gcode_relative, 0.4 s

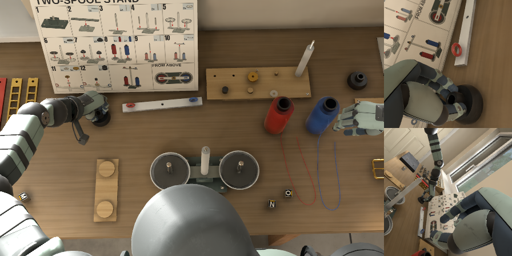R 381 -283 1072, 8 42 -90, 20 88 43, 7, tips 13 25 104, 13 53 106, 6 36 62, -9 33 55. L 547 289 793, 0 0 -100, -77 64 0, 17, tips 13 -25 104, 18 -53 105, 3 -55 105, -10 -48 102. Base. Camera 77 30 1935, 35 0 -94, -3 -100 -1

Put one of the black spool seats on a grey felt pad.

T1 G91 G1 X0.0 Y0.0 Z0.0 A0.0 B0.0 C0.0 S7.7
T2 G91 G1 X0.0 Y-0.3 Z12.8 A0.0 B0.0 C0.0 S1.6
